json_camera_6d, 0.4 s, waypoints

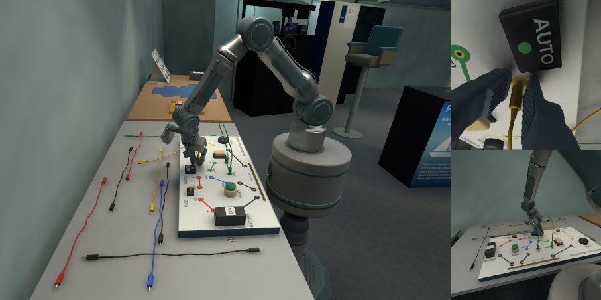R -131 46 1203, 4 64 77, -92 -27 28, 18. Base. Camera 629, 7 -90 -44
{"arm": {"position": [-0.131, 0.046, 1.203], "rotation": [-0.386, 0.719, -0.578, -0.921, -0.271, 0.279], "gripper": 0.018}, "base": [0.000, 0.000, 0.000]}

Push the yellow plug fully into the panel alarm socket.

{"arm": {"position": [-0.128, 0.032, 1.202], "rotation": [-0.387, 0.684, -0.618, -0.922, -0.262, 0.286], "gripper": 0.018}, "base": [0.000, 0.000, 0.000]}
